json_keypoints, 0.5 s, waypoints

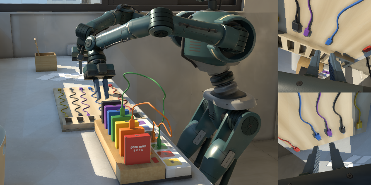R 554 -202 106, -4 -45 -89, 99 -12 2, 23. L 538 155 78, -4 52 -85, -98 -17 -6, 20. Base. Camera 777 1467 431, -27 -93 -25, -96 28 1
{"right": {"points": [558.9, -148.4, 213.5, 533.2, -199.4, 105.8, 575.6, -204.7, 106.7]}, "left": {"points": [542.4, 92.6, 180.4, 518.3, 151.6, 76.9, 557.3, 158.4, 79.2]}, "base": [0.0, 0.0, 0.000]}

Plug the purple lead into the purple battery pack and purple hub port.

{"right": {"points": [569.2, -155.9, 138.6, 542.4, -238.4, 52.9, 585.0, -241.3, 53.0]}, "left": {"points": [592.0, 76.4, 134.5, 576.6, 161.7, 49.1, 616.3, 159.3, 48.9]}}
